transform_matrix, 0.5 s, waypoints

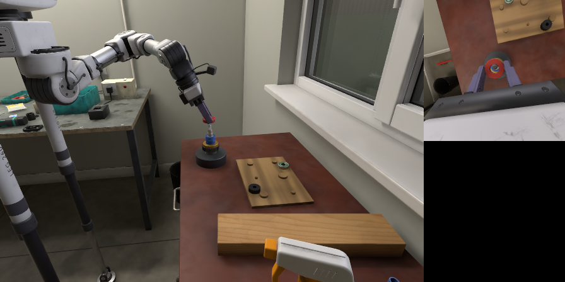R 694 -20 169, 44 -2 -90, -4 -100 0, 40. Base. Camera 616 -787 450, 10 90 -43, 99 -13 -3
matrix: 0.897 -0.040 0.441 0.694 -0.036 -0.999 -0.017 -0.020 0.441 -0.001 -0.897 0.169; gripper: 0.040
base: 0.000 0.000 0.000

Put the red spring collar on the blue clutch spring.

matrix: 0.897 -0.039 0.441 0.696 -0.036 -0.999 -0.017 -0.019 0.441 -0.001 -0.897 0.152; gripper: 0.001
